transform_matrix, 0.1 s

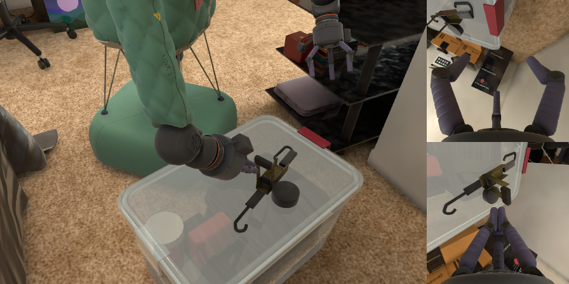R 462 -467 462, 40 60 -69, -14 79 60, 2. L 588 -60 489, 30 -63 -72, 11 77 -63, 102. Camera 564 -997 1014, -25 70 -67, 94 34 0
right matrix: -0.905 -0.141 0.400 0.462 0.142 0.788 0.599 -0.467 -0.400 0.599 -0.693 0.462; gripper: 0.002
left matrix: -0.946 0.113 0.303 0.588 -0.109 0.772 -0.627 -0.060 -0.305 -0.626 -0.718 0.489; gripper: 0.102

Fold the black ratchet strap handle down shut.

right matrix: -0.905 -0.141 0.401 0.468 0.143 0.788 0.599 -0.445 -0.400 0.599 -0.694 0.460; gripper: 0.000
left matrix: -0.946 0.113 0.303 0.588 -0.108 0.771 -0.627 -0.060 -0.305 -0.626 -0.718 0.489
